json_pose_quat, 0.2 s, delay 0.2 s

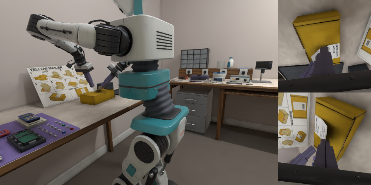R 471 -92 113, 56 47 -68, -75 -7 -66, 0. L 510 -24 123, 4 -38 -93, 100 9 0, 0. Base. Camera -343 623 300, 55 -80 -23, -83 -56 -4
{"right": {"position": [0.471, -0.092, 0.113], "rotation": [0.390, -0.725, 0.561, -0.084], "gripper": 0.000}, "left": {"position": [0.510, -0.024, 0.123], "rotation": [0.143, 0.663, 0.723, -0.129], "gripper": 0.000}, "base": [0.000, 0.000, 0.000]}

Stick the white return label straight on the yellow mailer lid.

{"right": {"position": [0.466, -0.093, 0.091]}, "left": {"position": [0.509, -0.034, 0.115]}}
